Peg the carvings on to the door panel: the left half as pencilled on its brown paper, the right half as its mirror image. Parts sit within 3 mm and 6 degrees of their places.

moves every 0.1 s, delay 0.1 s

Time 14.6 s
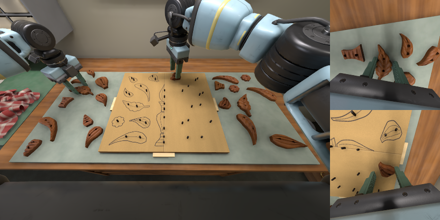C555 R511579357500600501467499594053e562528299 L403590342500600500536500593043e375536271 E500555

R498501495500500501460
R499502498499500500464
R499503500
R500505500
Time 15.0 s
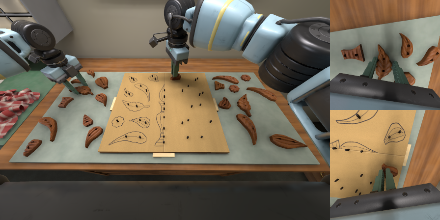C555 R511579355499600501467499594000e564528299 L403590342500600500536500593043e375536271 E500555

R500510500
R500515500
R500520500
R501527500
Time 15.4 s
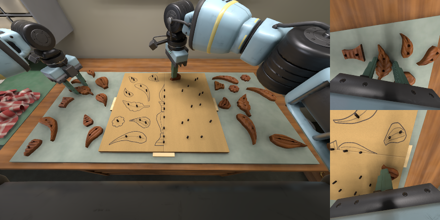C555 R510582356499600501467499594000e564530299 L403590343500600500536500593043e375536271 E500555

R502529501
R502526501499500499500
R502518501
R502503501
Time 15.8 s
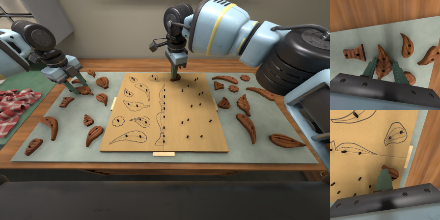C555 R510583356499600502467497594000e564531300 L403590343500600500536500593043e375536272 E500555

R502493501
R502487501
R500487499
R500493499
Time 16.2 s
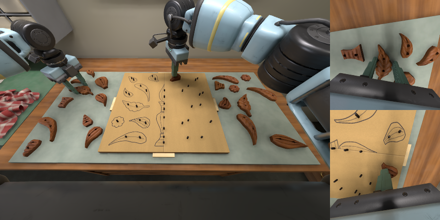C555 R511579355500600501467499594000e564529299 L403590342500600500536500593043e375536271 E500555

hold
hold
hold
R506499499500503500540 L500489500
R514498497500505500540 L502478500500501500500e501490500
